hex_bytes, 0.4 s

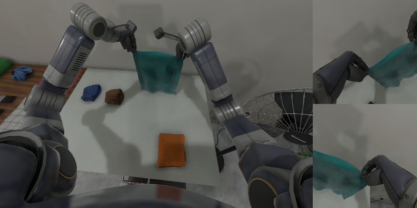R 104 338 484, -5 97 23, 24 -22 95, 0, tips 17 44 122, 20 60 126, 4 55 125, -13 51 121, -28 53 110. L -107 318 502, 18 97 18, -20 22 -96, 0, tips 15 -45 122, 19 -57 125, 4 -53 123, -13 -50 122, -28 -52 109. Base. Head 5 57. Camera 1432, 0 84 54, 100 0 0

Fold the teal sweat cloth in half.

81196F8747C17F18C3FFF8008008008008008008008008008008008008008008007FD67E80080C7FD842FFF800800800800800800800800800800800800800800800800800800800800
